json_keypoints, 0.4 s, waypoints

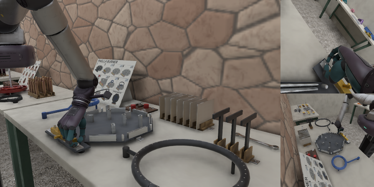R 254 -268 846, 0 0 -100, -72 -69 0, 3, tips 18 34 107, 19 57 108, 7 45 63, -10 43 56, -22 41 51. Base. Camera 157 -1024 1189, 41 89 -22, 91 -42 -2
{"arm": {"points": [254.0, -268.5, 965.8, 262.1, -260.5, 845.8, 245.9, -276.2, 845.8], "thumb": [18.3, 33.8, 106.6], "index": [19.3, 57.5, 107.6], "middle": [6.7, 45.3, 63.1], "ring": [-9.8, 42.9, 55.8], "little": [-21.5, 41.3, 50.8]}, "base": [0.0, 0.0, 0.000]}

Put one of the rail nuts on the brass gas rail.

{"arm": {"points": [253.8, -268.7, 964.8, 262.8, -259.9, 844.8, 244.8, -277.2, 844.8], "thumb": [18.1, 31.1, 107.3], "index": [19.1, 59.3, 107.5], "middle": [6.8, 44.5, 63.8], "ring": [-9.9, 43.2, 55.6], "little": [-21.2, 41.3, 50.8]}, "base": [-0.1, -0.1, 0.000]}
